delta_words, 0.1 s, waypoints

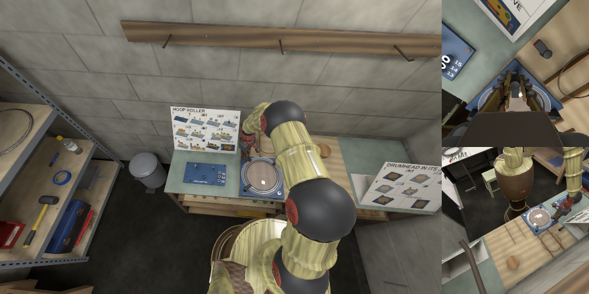R 159 994 504, 7 99 -7, 73 0 68, 20. Base. Camera 1810, 0 87 50, 100 0 0

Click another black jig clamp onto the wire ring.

R down 4 tipaway 0 close 9 B501501500
